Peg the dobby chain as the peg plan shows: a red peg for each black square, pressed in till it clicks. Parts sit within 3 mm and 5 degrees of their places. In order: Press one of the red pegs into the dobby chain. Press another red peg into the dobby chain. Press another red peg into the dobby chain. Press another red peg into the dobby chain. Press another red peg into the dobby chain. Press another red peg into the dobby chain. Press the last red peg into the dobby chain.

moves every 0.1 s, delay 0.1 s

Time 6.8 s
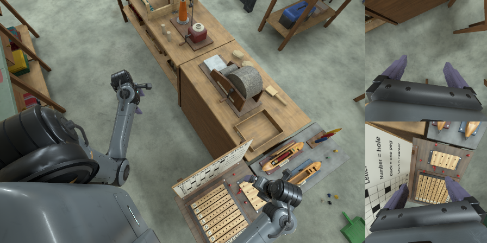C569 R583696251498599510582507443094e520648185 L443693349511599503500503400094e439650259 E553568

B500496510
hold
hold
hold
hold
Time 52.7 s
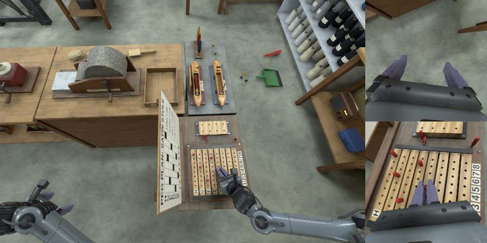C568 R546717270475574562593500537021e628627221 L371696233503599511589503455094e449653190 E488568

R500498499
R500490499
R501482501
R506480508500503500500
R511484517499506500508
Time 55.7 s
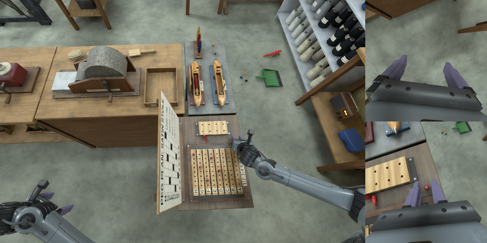C568 R574720313504578563600501493029e628624234 L372696233503599511589503455094e449653190 E488568

hold
R500500500500500500500
hold
hold
hold
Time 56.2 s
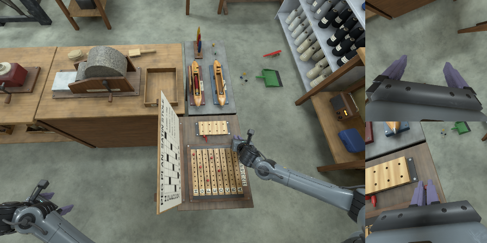C568 R574720313505578563600500493010e628624234 L371696233503599511589503455094e449653190 E488568

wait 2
R500488500
R499476498
R498476491500498500500
R494482482499495500500
R489488468499493500500
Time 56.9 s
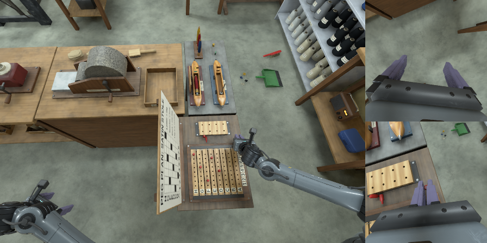C568 R573712310503578563600500495010e634618234 L372696233503599511589502455094e449653190 E488568

R485492456500492500500
R483497450500491500500
R483500449500491500500
R483501450500491500500
R483500450500491500500
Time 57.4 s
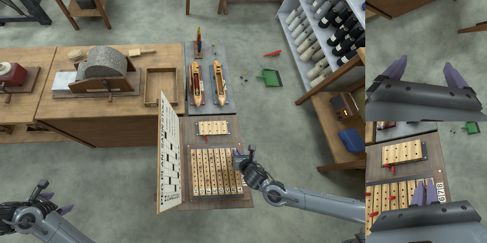C568 R565709286493578562599500511010e636616227 L371696233503599511589503455094e449653190 E488568

R483500451501491500500
R483501451501491500500
R484502454500491500500
R486503460500492500500
R491505473501494500500
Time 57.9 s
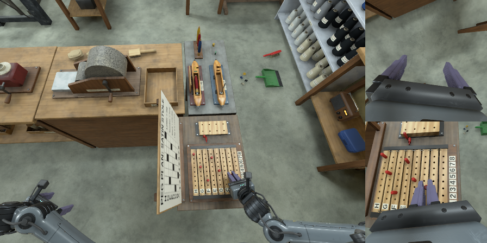C568 R556709260483578560596500528010e634620217 L371696233503599511589503455094e449653190 E488568

R495506486501496501500
R498505495
R500504499
hold
R500501500
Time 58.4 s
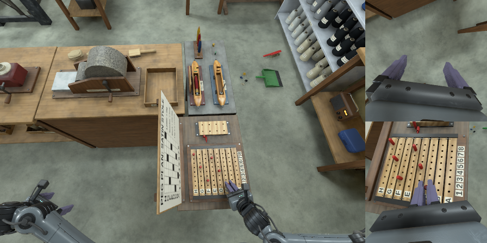C568 R554712254479577560595500533010e634621215 L371696233503599511589503455094e449653190 E488568

hold
hold
hold
R500503500
R500506500
R500508500
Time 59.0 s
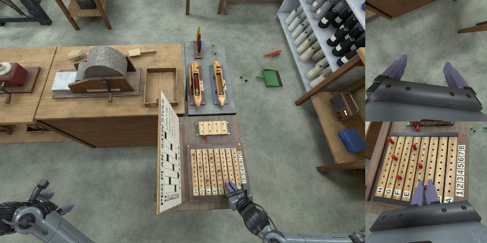C568 R554713254479577560595500532010e633621215 L371696233503599511589503455094e449653190 E488568

R500508500
R500508500
R500510500
R500510500
R500509500499500499500
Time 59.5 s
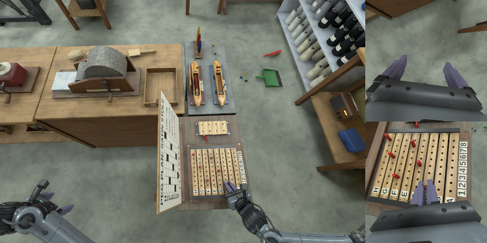C568 R554717254479577560595501532010e632623215 L372696233503599511589503455094e449653190 E488568

R500503500
R500499500
hold
hold
hold
R500499500500500500511
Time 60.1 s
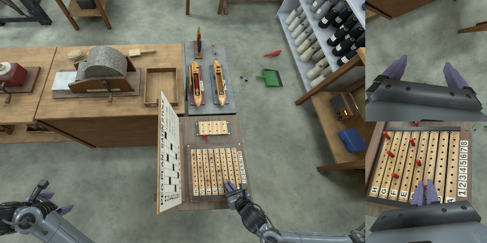C568 R554717254480578559595500532010e632623215 L371695233503599511589503455094e449653190 E488568

hold
hold
hold
R500498500
R500493500
R500487501
